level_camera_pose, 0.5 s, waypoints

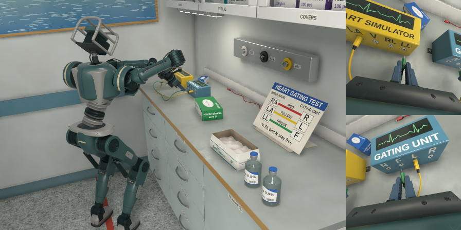R 30 663 2031, 60 74 30, 33 11 -94, 10. L -40 659 2220, 66 73 18, 34 -8 -94, 11. Base. Camera 722, -2 39 92, 100 6 0
R508666758560574530533511406010 L490665805566573518534492406011 B500500500

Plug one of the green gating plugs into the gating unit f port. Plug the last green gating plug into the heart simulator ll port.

R507666758560574530533511406000 L492666806566573518534492406001
